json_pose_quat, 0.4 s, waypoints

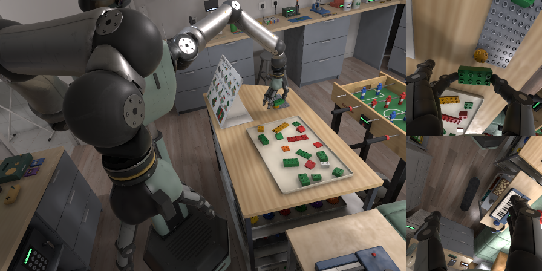R 632 -263 1284, 0 0 -100, 0 100 0, 126, tips 0 -75 145, 23 74 147, 0 74 147, -23 74 147. L 183 737 873, 0 -1 -100, 33 94 -1, 57, tips 0 39 145, 23 -79 145, 0 -36 146, -23 -78 145. Base. Camera 870 -324 1631, -65 47 -60, 68 71 -17
{"right": {"position": [0.632, -0.263, 1.284], "rotation": [0.001, 0.000, 1.000, 0.000], "gripper": 0.126, "thumb": [0.000, -0.075, 0.145], "index": [0.023, 0.074, 0.147], "middle": [0.000, 0.074, 0.147], "ring": [-0.023, 0.074, 0.147]}, "left": {"position": [0.183, 0.737, 0.873], "rotation": [0.001, 0.166, 0.986, -0.006], "gripper": 0.057, "thumb": [0.000, 0.039, 0.145], "index": [0.023, -0.079, 0.145], "middle": [0.000, -0.036, 0.146], "ring": [-0.023, -0.078, 0.145]}, "base": [0.000, 0.000, 0.000]}

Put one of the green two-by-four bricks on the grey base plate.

{"right": {"position": [0.631, -0.262, 1.284]}, "left": {"position": [0.116, 0.818, 0.873], "rotation": [0.003, 0.266, 0.964, -0.005], "gripper": 0.042, "thumb": [0.000, 0.014, 0.139], "index": [0.023, -0.078, 0.145], "middle": [0.000, 0.002, 0.134]}}
